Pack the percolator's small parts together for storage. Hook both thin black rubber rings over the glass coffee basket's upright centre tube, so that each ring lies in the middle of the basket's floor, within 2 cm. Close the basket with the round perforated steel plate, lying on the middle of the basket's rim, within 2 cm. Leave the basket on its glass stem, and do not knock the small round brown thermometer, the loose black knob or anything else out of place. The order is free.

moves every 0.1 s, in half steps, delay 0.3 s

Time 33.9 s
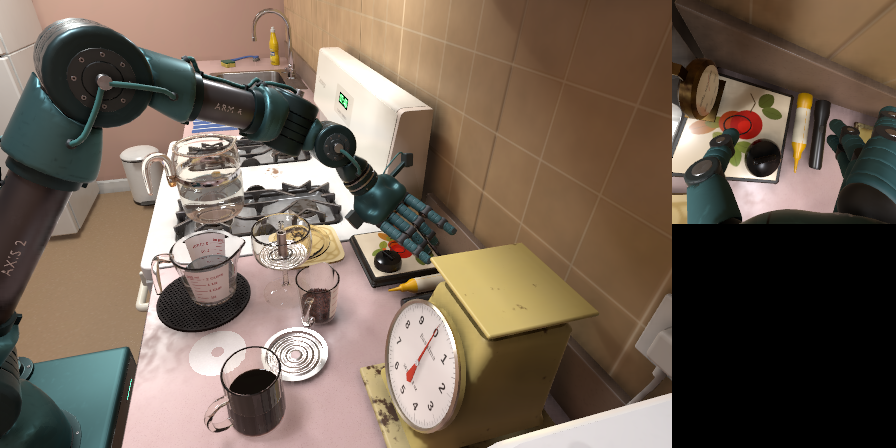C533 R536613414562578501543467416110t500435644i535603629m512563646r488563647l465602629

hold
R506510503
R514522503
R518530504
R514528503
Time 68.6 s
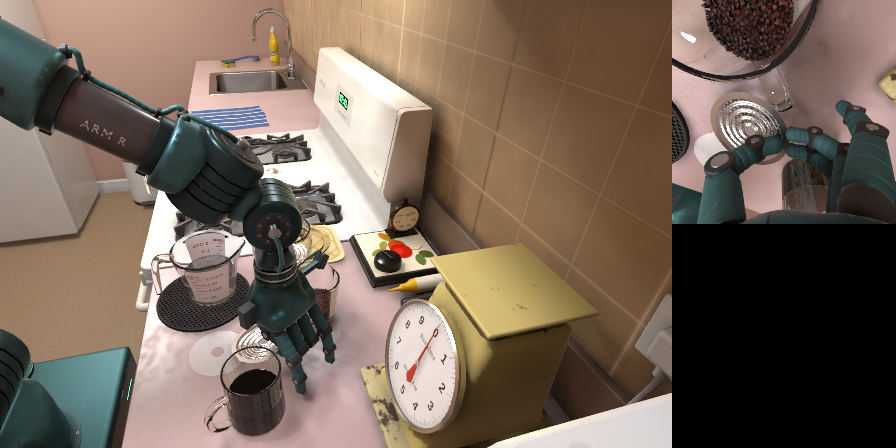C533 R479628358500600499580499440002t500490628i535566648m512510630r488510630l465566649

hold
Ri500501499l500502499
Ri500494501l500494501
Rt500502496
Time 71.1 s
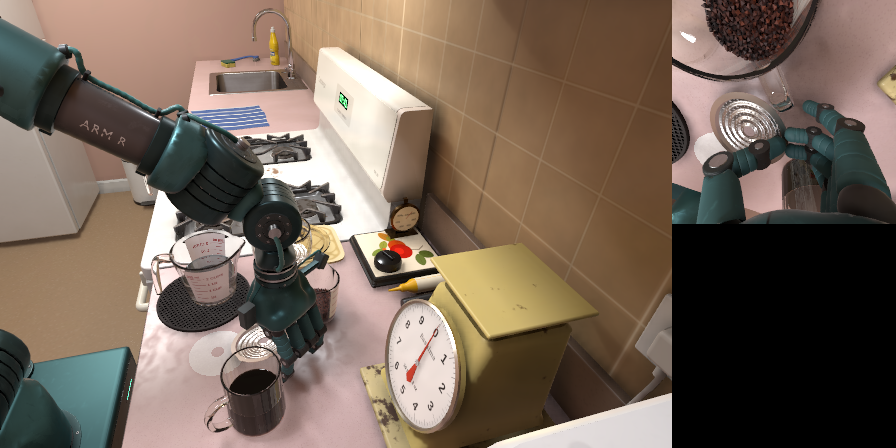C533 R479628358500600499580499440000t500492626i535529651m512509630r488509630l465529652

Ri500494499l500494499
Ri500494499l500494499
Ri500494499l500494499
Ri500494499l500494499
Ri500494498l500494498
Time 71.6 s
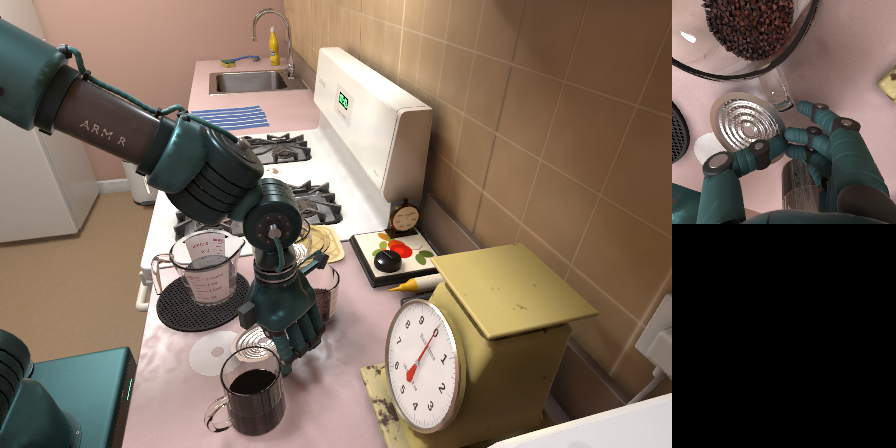C533 R479628358500600499580499440000t500492626i535522650m512509630r488509630l465522651

Ri500494498l500494498
Ri500494498l500494498
hold
hold
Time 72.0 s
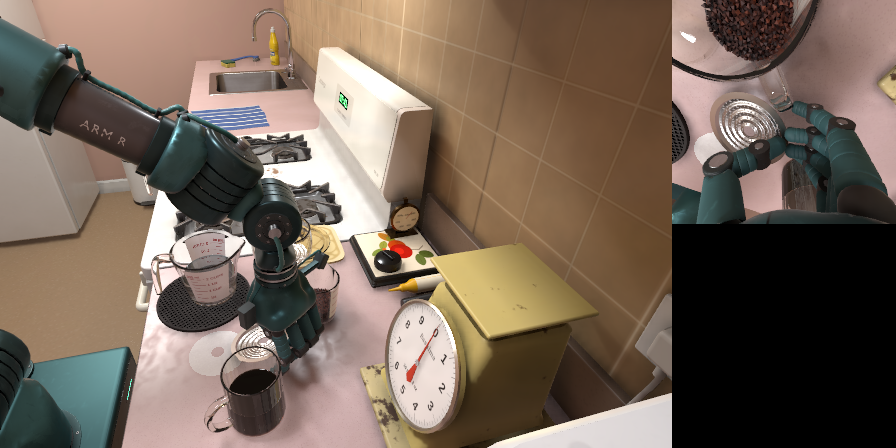C533 R479628358500600499580499440000t500492626i535516649m512509630r488509630l465515649

Ri500494498l500494498
hold
Ri500494498l500494498
Ri500495498l500494498
Ri500495498l500495498
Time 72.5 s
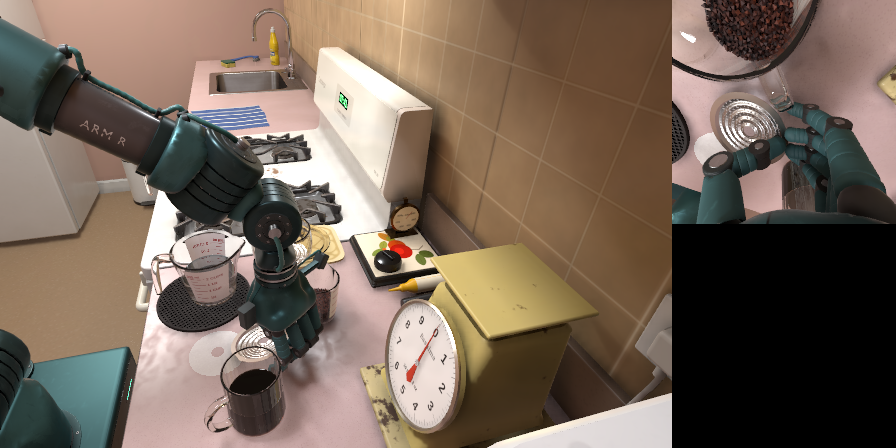C533 R479628358500600499580499440000t500492626i535510647m512509630r488509630l465510647

Ri500495497l500495497
Ri500495497l500495497
hold
hold
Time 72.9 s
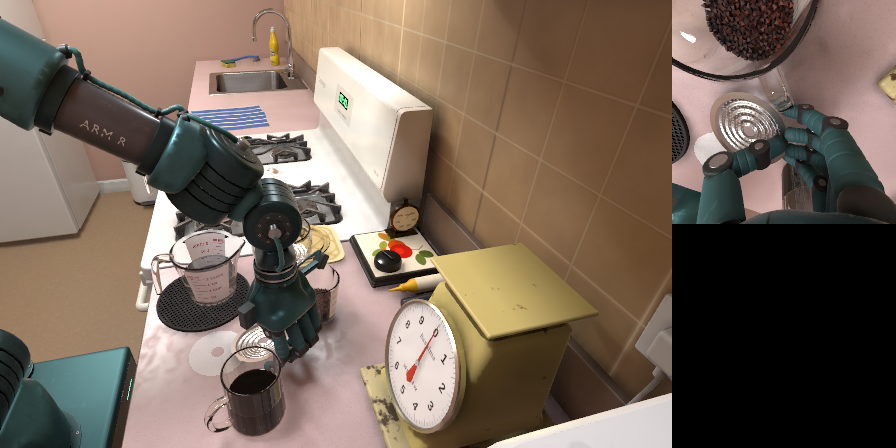C533 R479628358500600499580499440000t500492626i535504645m512509630r488509630l465503645

Ri500493495l500492495
Ri500490494l500490494
Ri500488492l500490494
Ri500488492
Rl500492495
Rt500504498i500490494
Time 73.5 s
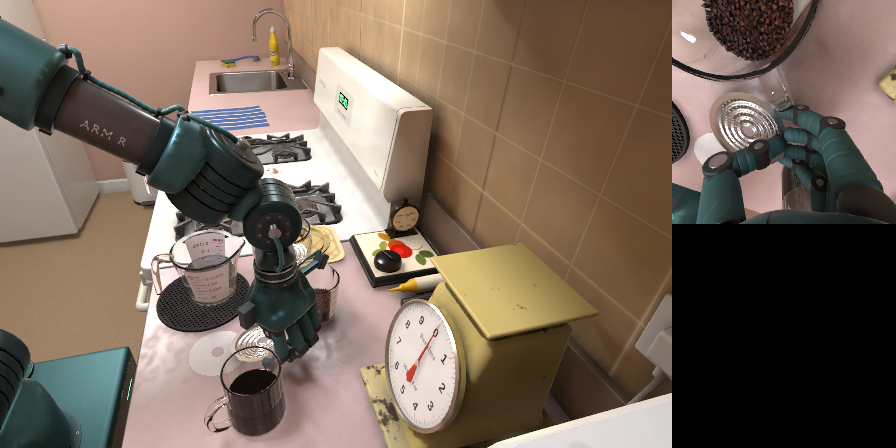C533 R479628358500600499580499440000t500492627i535497641m512508630r488508629l465497642

Ri500494497
Ri500498497l500499497
hold
Ri500498496
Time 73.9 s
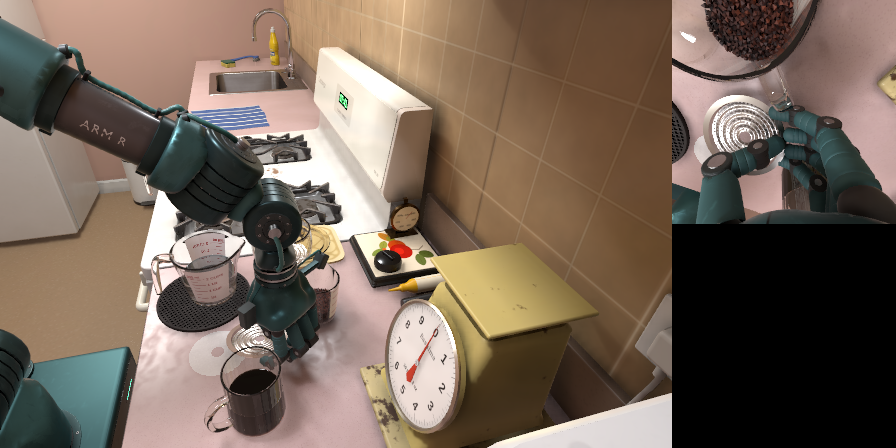C533 R479628358500600499580499440000t500491627i535492638m512507629r488508629l465494639

Rl500498498
Rr500498499
Rl500497498
hold
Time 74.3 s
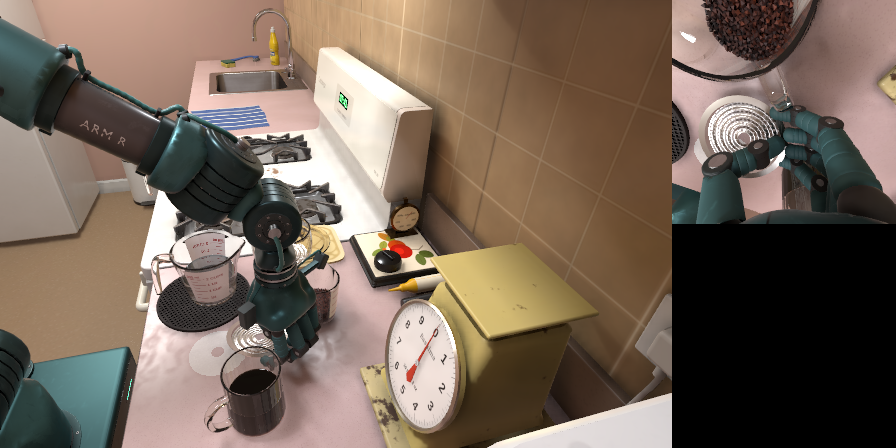C533 R479628358500600499580499440000t500491627i535494637m512507629r488509630l465495638

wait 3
Ri500494495l500495495
Rl500494495
hold
Rl500495496
hold
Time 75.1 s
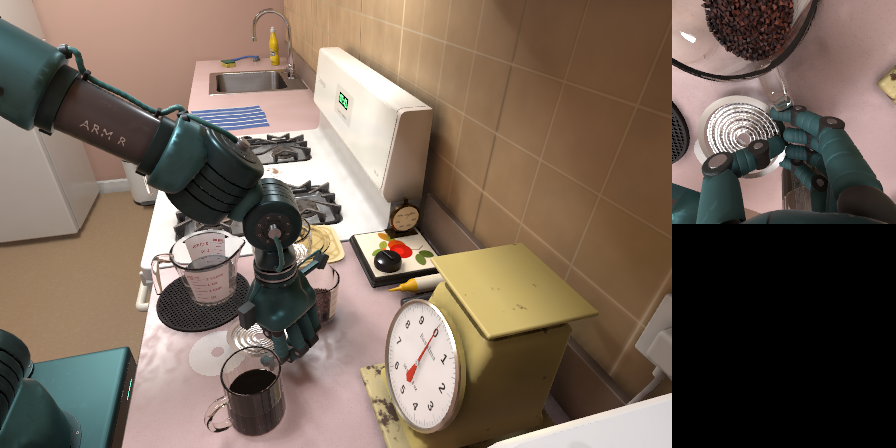C533 R479628358500600499580499440000t500491627i535494637m512507629r488509629l465495638

hold
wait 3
R498492500
R496482500
R496474498
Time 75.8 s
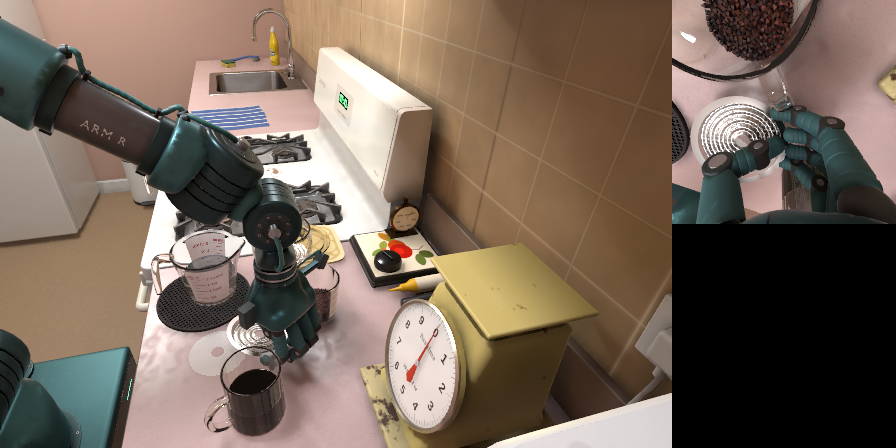C533 R479628358500600499580499440000t500491627i535494637m512507629r488509629l465494637

R496468498498500498500
R498464500
R500462502498500498500
R500468500
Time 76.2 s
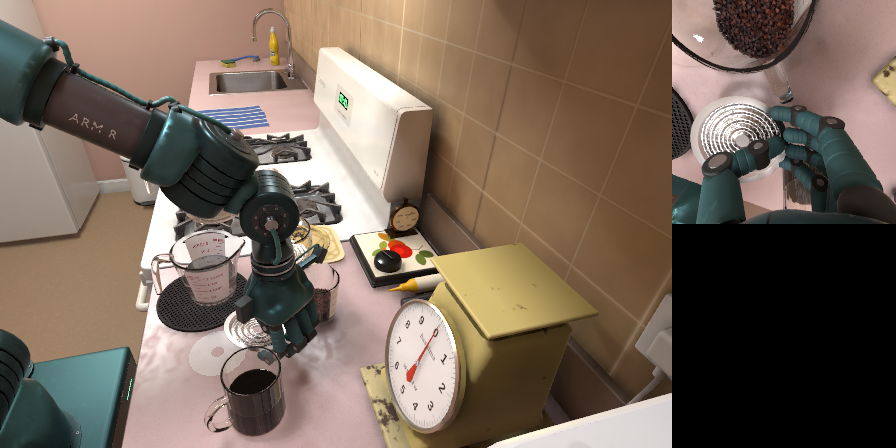C533 R478625357500600499580499440000t500491627i535494637m512507629r488509629l465494637

R500474500498500498500
hold
R500496500
hold
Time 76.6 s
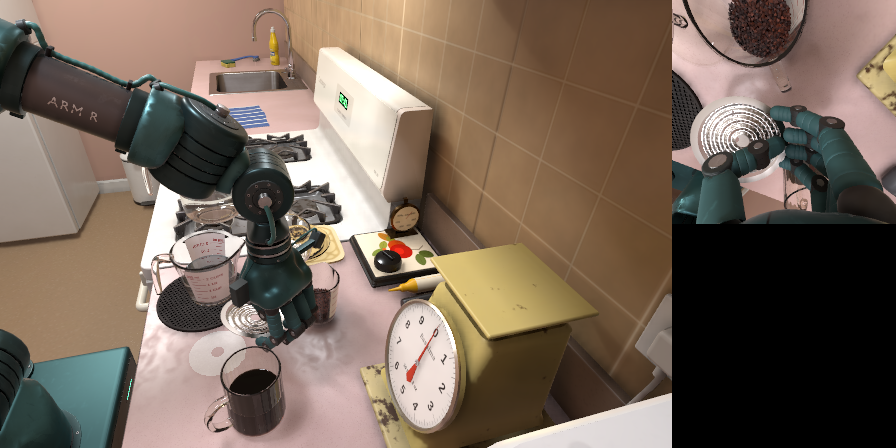C533 R478618357502600497580497440000t500491627i535494637m512507629r488509629l465494637

hold
R500492500500502500500
R500480500
R498462498498506498500
R498446498496508496500
R496434500494510495500
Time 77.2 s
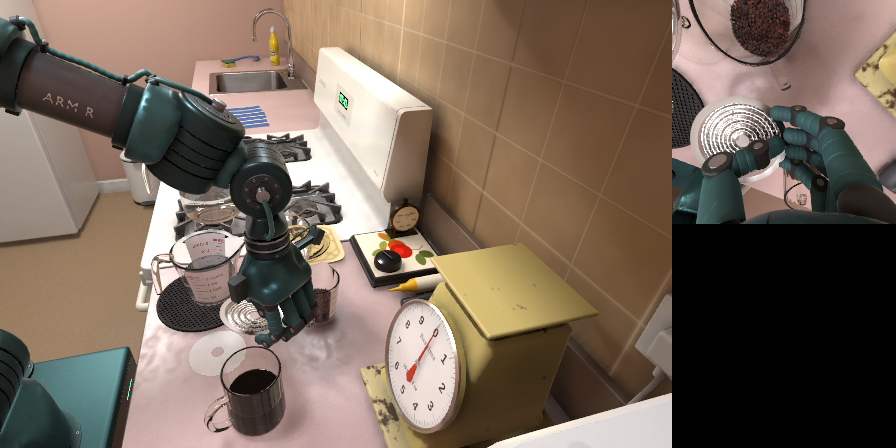C533 R478616357502600497579496439000t500491627i535494637m512507629r488509629l465494637

R498430502494512495500
R499430508495514493500
R500430516495516493500
R501432532495520493500
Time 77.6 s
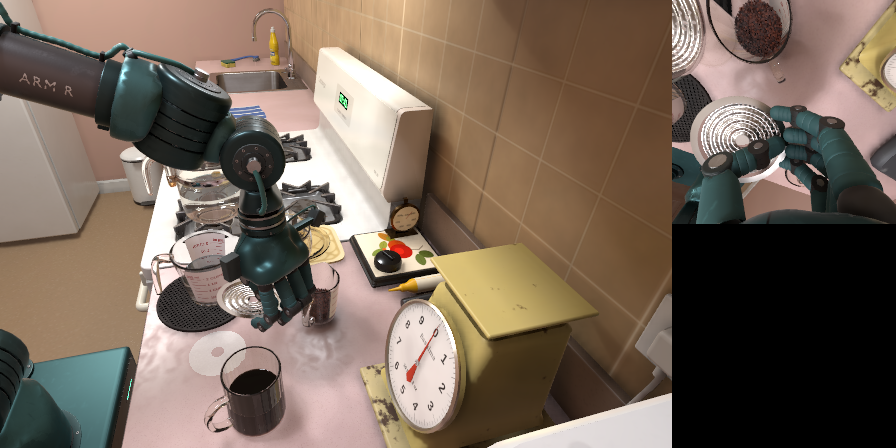C533 R477606357505600494576493436000t500491627i535494637m512507629r488509629l465494637

R503436547495524493500
R506450561497524492500
R509466569497524490500
R510486575497524488500
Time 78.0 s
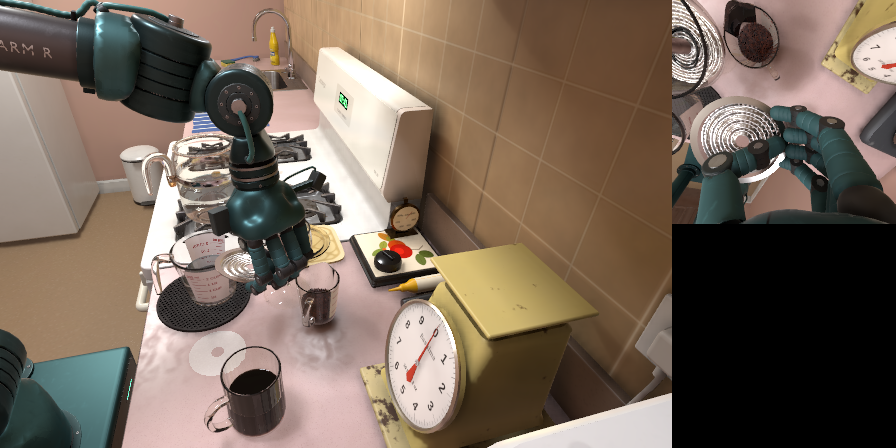C533 R477593359508599491569488429000t500491627i535494637m512507629r488509629l465494637

R508502577497524488500
R507512569497520490500
R506516557499516492500
R504516539499510494500
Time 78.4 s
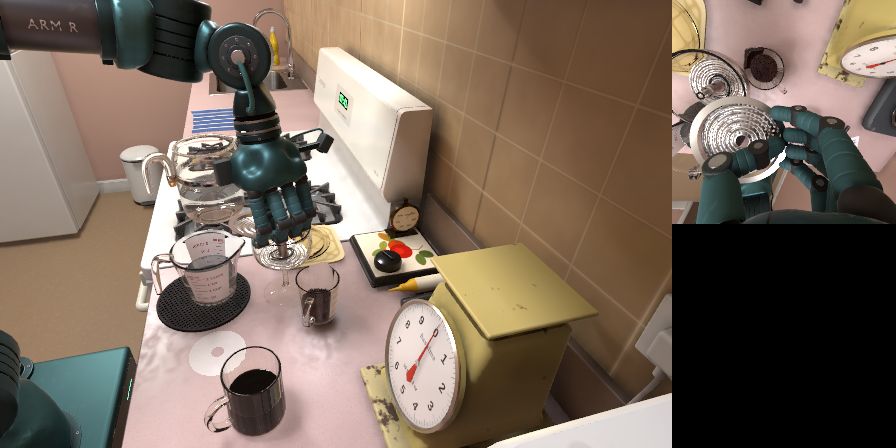C533 R479584372513598487555482418000t500491627i535494637m512507629r488509630l465494637

R502510524500506496500
R503504512
hold
R500500500
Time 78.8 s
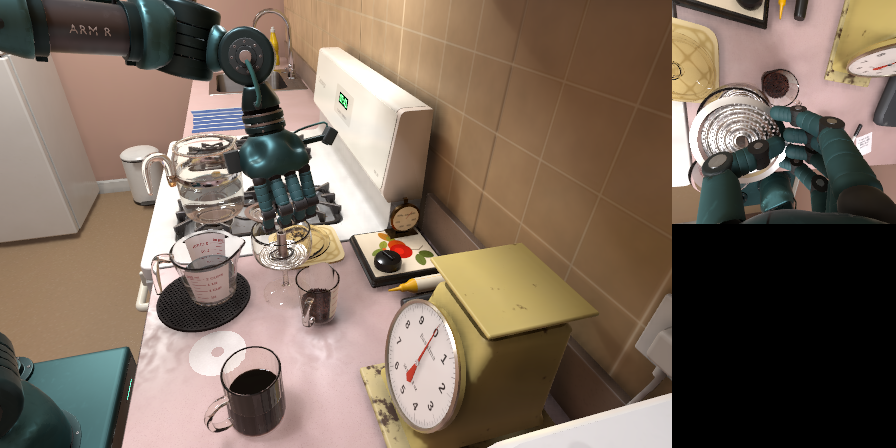C533 R480587385518597483541477412000t500491627i535494637m512507629r488509630l465494637

hold
hold
hold
R500510500
R500518500
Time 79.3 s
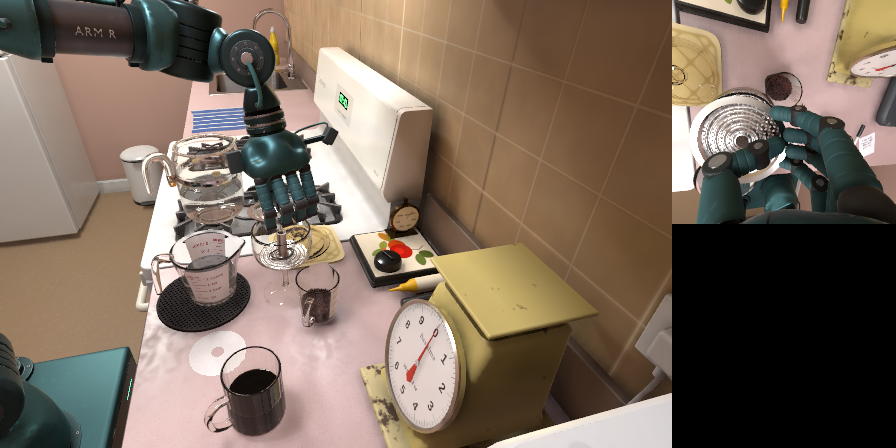C533 R481587387518597483540477411000t500491627i535494637m512507629r488509630l465494637

R500522500
R500518500
R500516500
R500514500
hold
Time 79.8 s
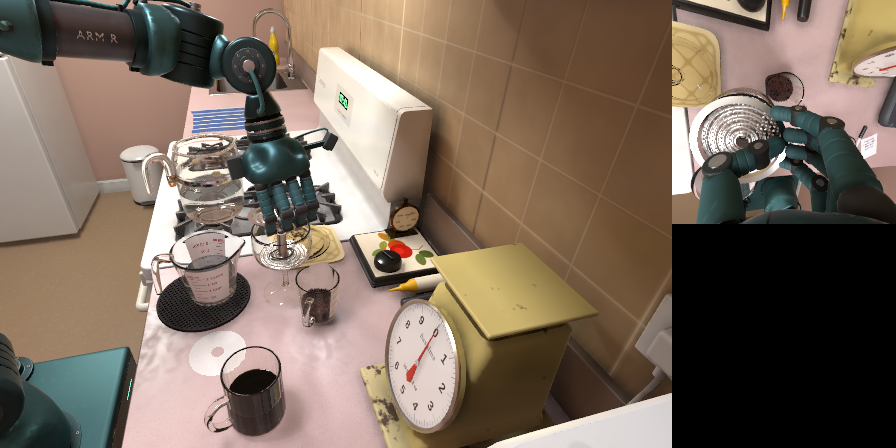C533 R481590387518597483540477412000t500491627i535494637m512507629r488509630l465494637

hold
hold
R500502500
R500504500
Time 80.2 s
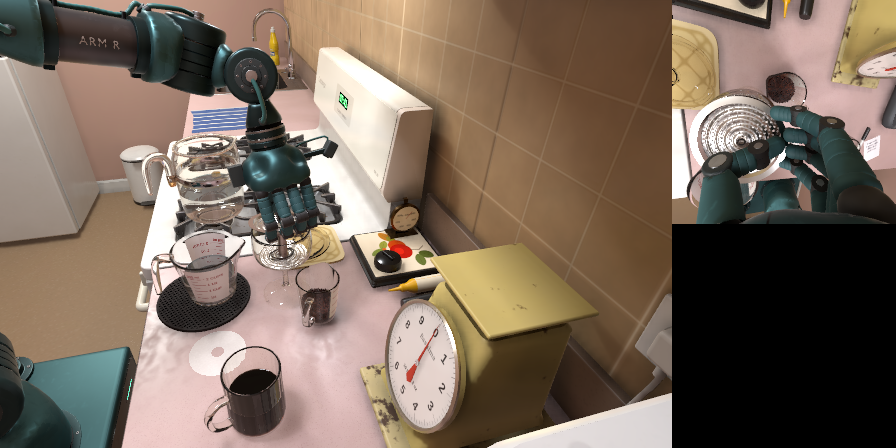C533 R481593387518597483540477412000t500491627i535494637m512507629r488509630l465494637

hold
hold
hold
Ri500512507l500512507
hold
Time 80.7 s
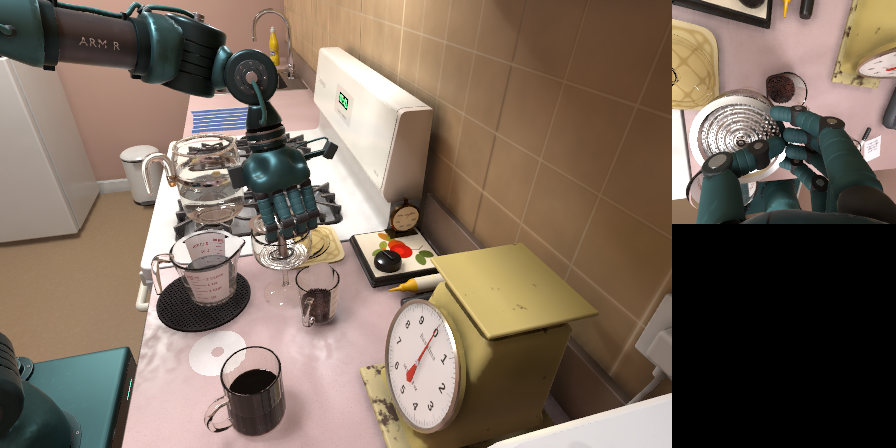C533 R481593387518597483540477411000t500491627i535494637m512507629r488509630l465494637

Ri500512506l500512506
Ri500513505l500513505
Ri500513505l500513505
Ri500514505l500514504
Ri500514504l500514504
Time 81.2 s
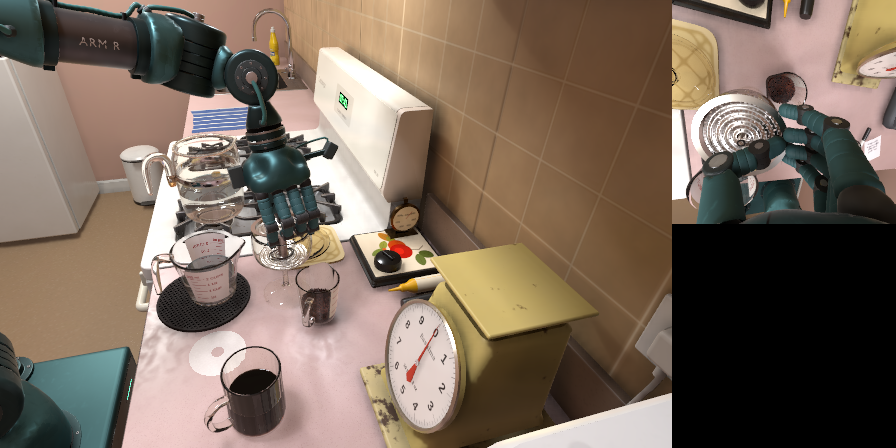C533 R481593387518597483540477411000t500492627i535504643m512507629r488509630l465504643

Ri500514503l500514503
Ri500514502l500514502
Ri500515502l500515502
hold
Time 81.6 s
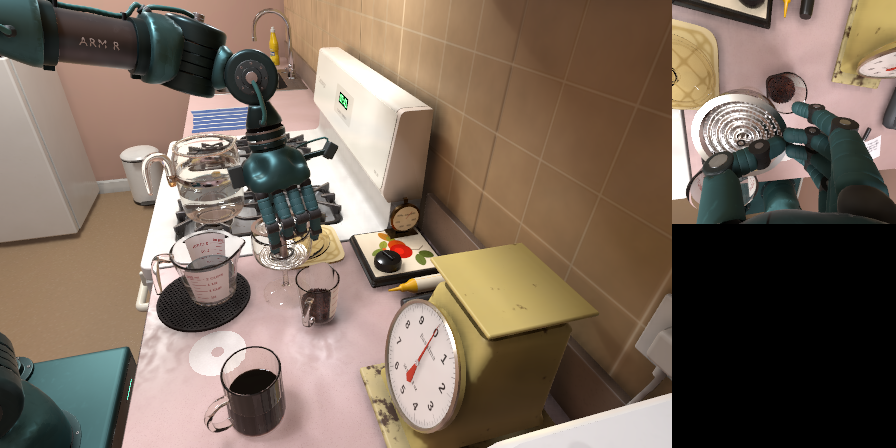C533 R481593387518597483540477411000t500492627i535519648m512507629r488509630l465519648

hold
R500502500502500502500
R500504500504500504500
R500506498507500507500
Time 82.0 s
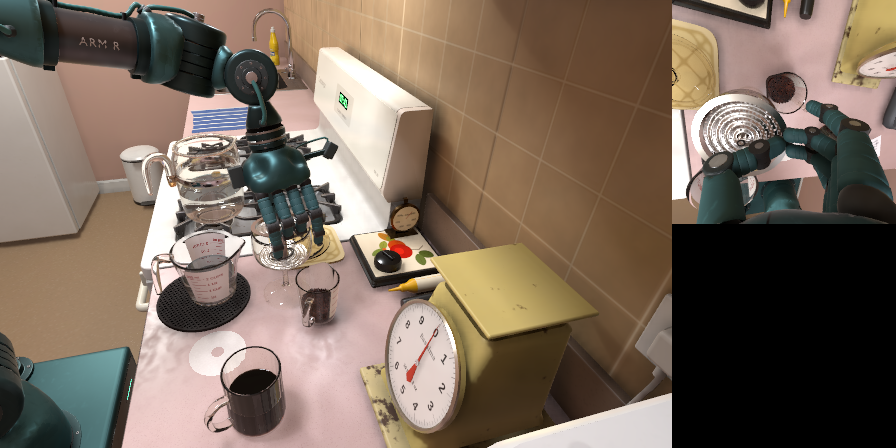C533 R481593387518597483540477411000t500492627i535535651m512507629r488509630l465536651

R500508498509500507500
R500508498511500507500
R500508498511500509500
R498506498511500509500
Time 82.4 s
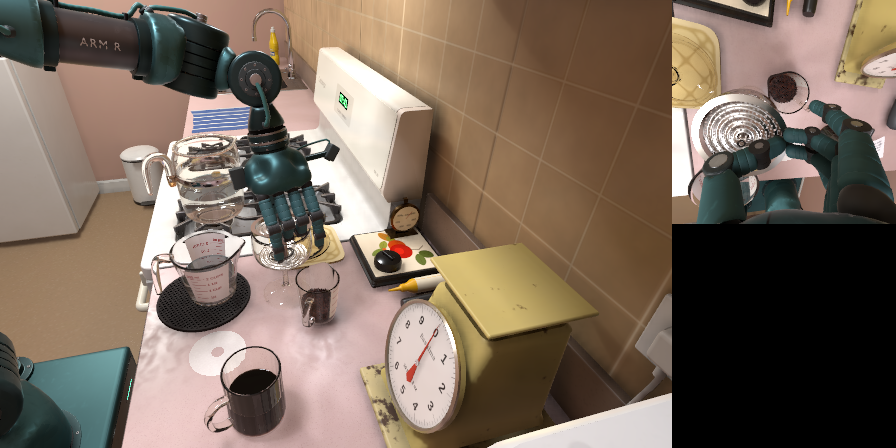C533 R481594387516598485541480411000t500492627i535538651m512507629r488509630l465538651

R498508498509498509500
R500506498509498507500
R500506498508500505500
hold
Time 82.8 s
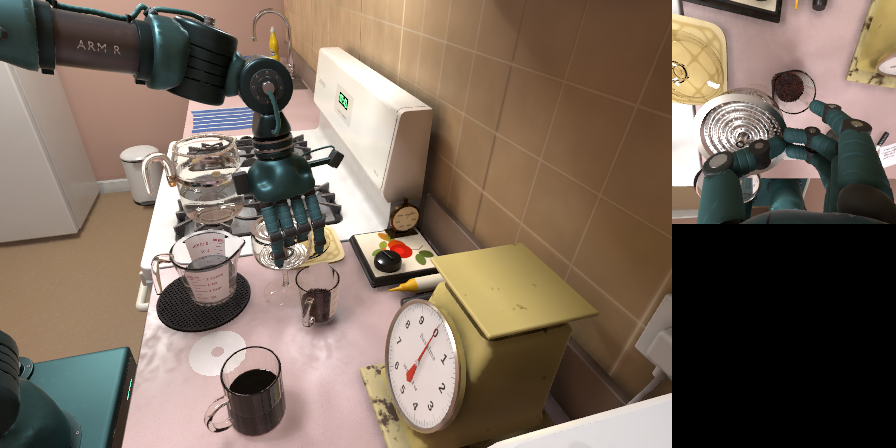C533 R480596387510599493542489410000t500492627i535538651m512507629r488509630l465538651

hold
hold
Rt500471514i500563480m500498500l500562480
Rt500478512i500558484m500494497r500493496l500557483
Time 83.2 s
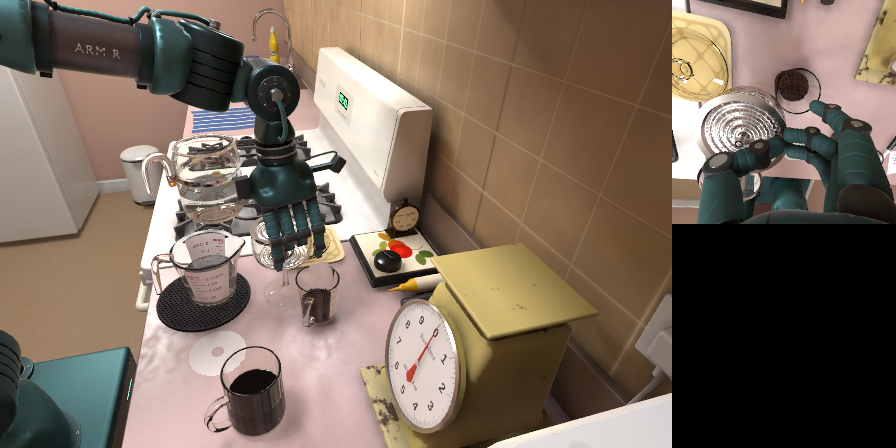C533 R480597386507600497542495410000t500492627i535538651m512507629r488509630l465538651

Rt500486509i500541487m500499496r500498496l500541487
Rt500498501i500504497m500503497r500502497l500504497
Rt500501499i500496502r500504499l500493504
Ri500493504
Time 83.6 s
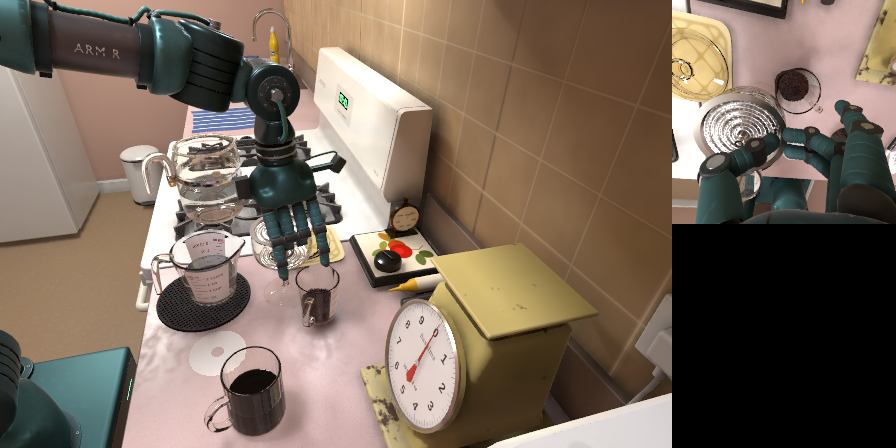C533 R480597386507600497542495410006t500481634i535581644m512505629r488507628l465580644

Rt500500501i500493504l500494503
Rt500504495i500513491m500505505r500505505l500514491
Rt500502495i500516489m500508505r500508505
Rt500497494i500516489m500511504r500511504
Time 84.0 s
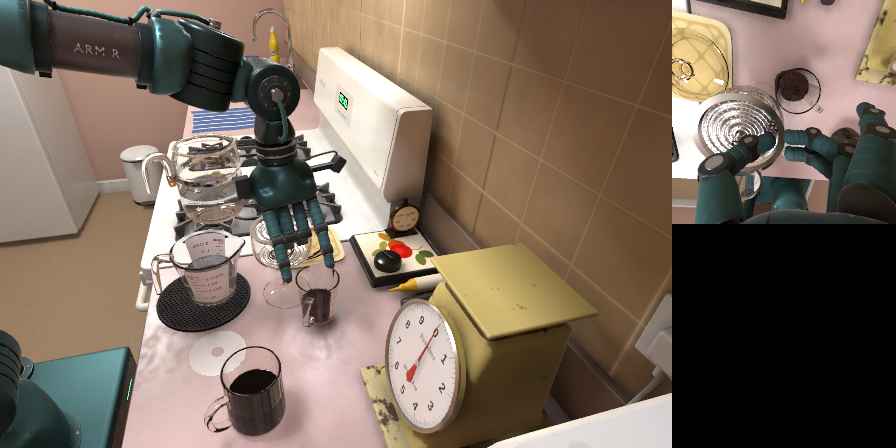C533 R480597386507600497542495410008t500481633i535587641m512507626r488508626l465585641

Rt500494496i500509493l500510492
Rt500493497i500505496
Rt500494498
Rt500495499
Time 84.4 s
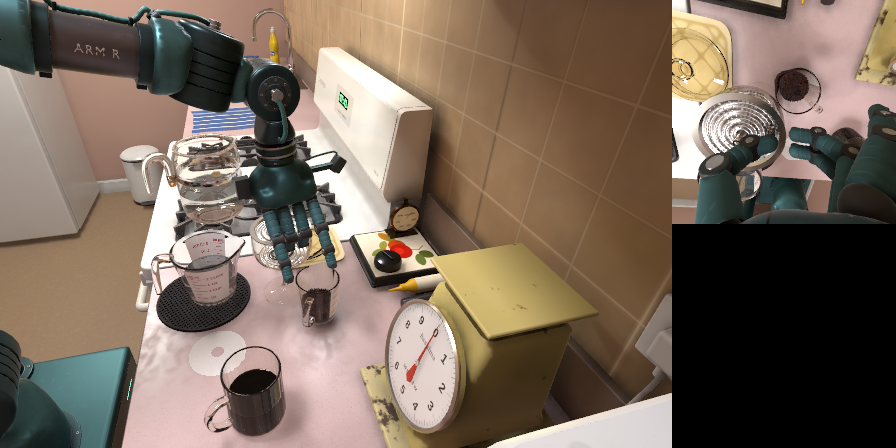C533 R480597386507600497542495410013t500483629i535597633m512515630r488515630l465596634

Rt500496500
Rt500497501
Rt500498502
hold
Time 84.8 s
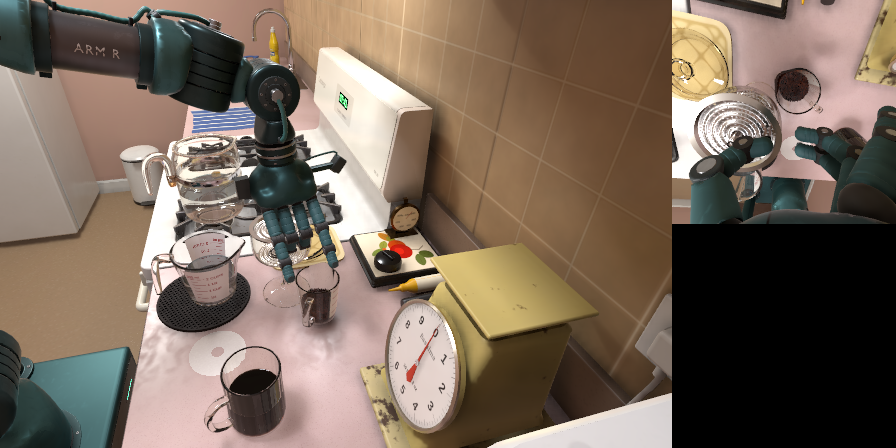C533 R480597386507600497542495410024t500478626i535602630m512520631r488520631l465602629

Rt500500503
hold
Rt500501502
hold
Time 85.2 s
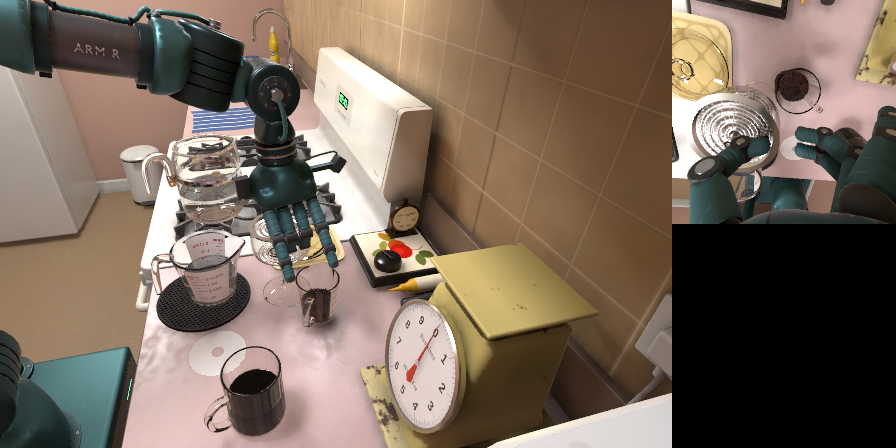C533 R480597386507600497542495410026t500476627i535602630m512520631r488520631l465602629

R502500498t500501501
R502498496t500501501
R503498494
R503498494t500501500
R503498494
R503496494
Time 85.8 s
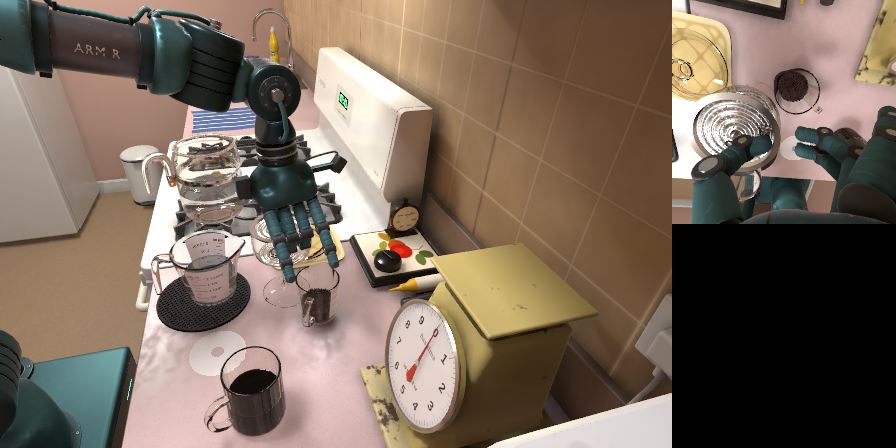C533 R480597386507600497542495410025t500477629i535602630m512520631r488520631l465602629

R503496494t500500499
R503494494
R503488492
R505482492
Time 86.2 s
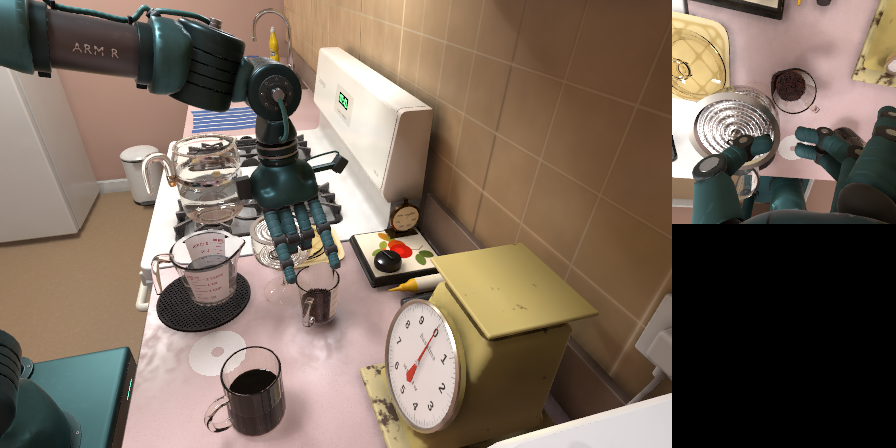C533 R481596385507600497542495410024t500478629i535602630m512520631r488520631l465602629

R505476492500500502500
R505470490
R505456486504498500500
R508442481506498501500
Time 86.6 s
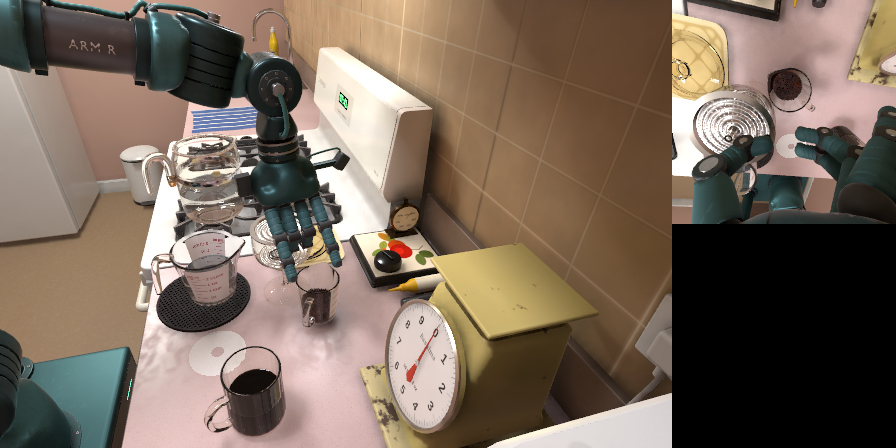C533 R482594383507600497542495410024t500478628i535602630m512520631r488520631l465602629

R507432467504498502500
R504428456502496502500
R503426448502496500500
R503430446502496500500
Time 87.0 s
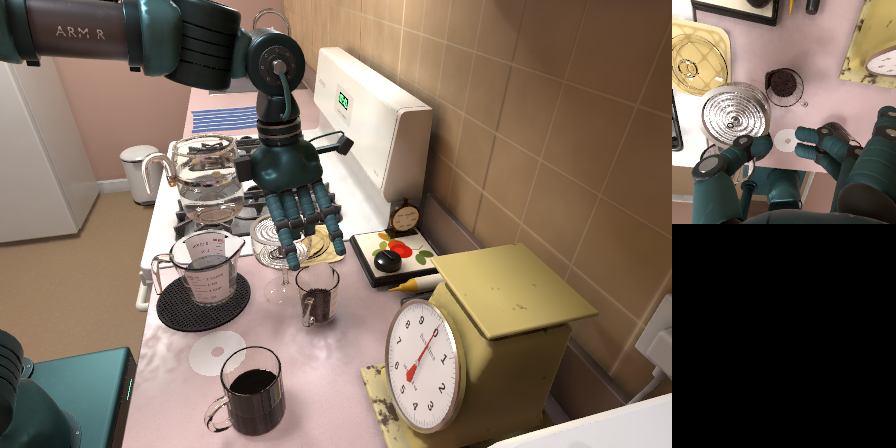C533 R483585381506600500543497410024t500478628i535602630m512520631r488520631l465602629

R500444458
R501464472500498502500
R499484488
hold
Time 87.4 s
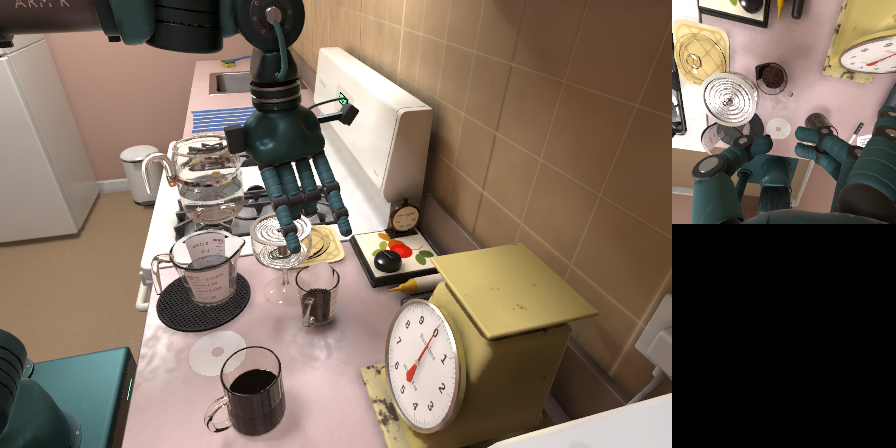C533 R484570371506600501546499411024t500478628i535602630m512520631r488520631l465602629

R500500500
hold
hold
R500500500
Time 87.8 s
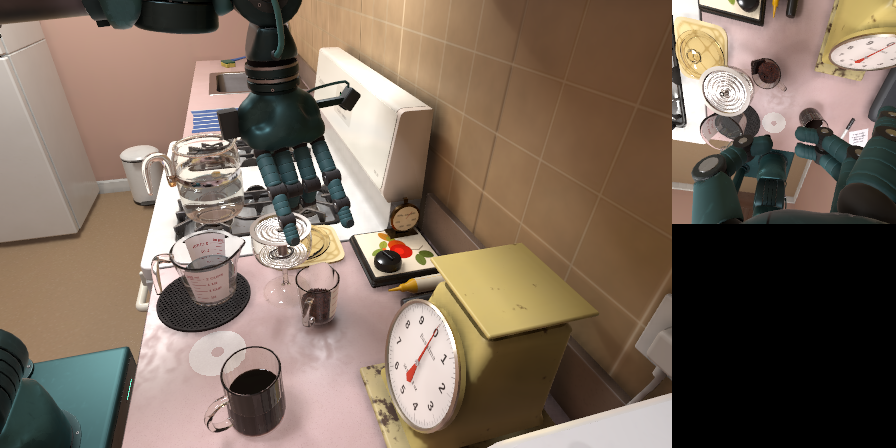C533 R483566367505600502546499411024t500478628i535602630m512520631r488520631l465602629

hold
hold
hold
hold
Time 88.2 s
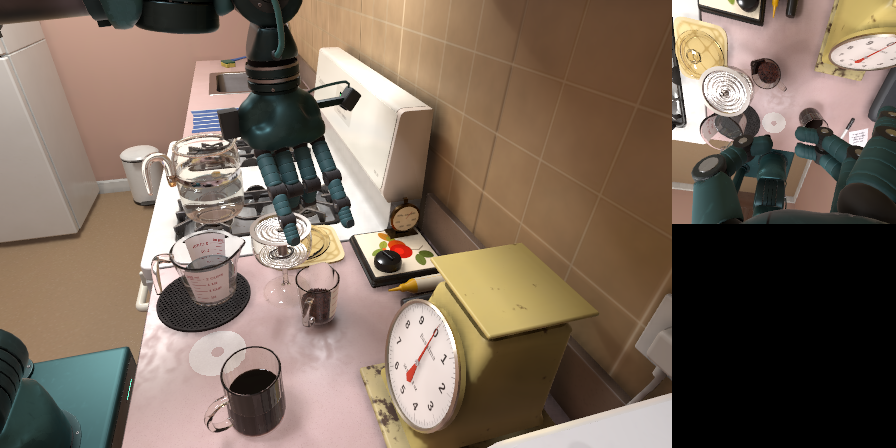C533 R484566367505600501546499411024t500478628i535602630m512520631r488520631l465602629

hold
hold
hold
hold
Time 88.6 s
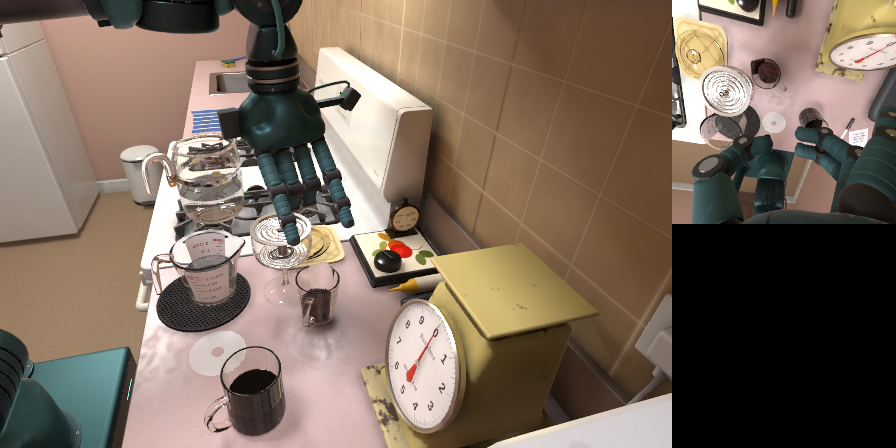C533 R484566367505600501546499411024t500478628i535602630m512520631r488520631l465602629

done
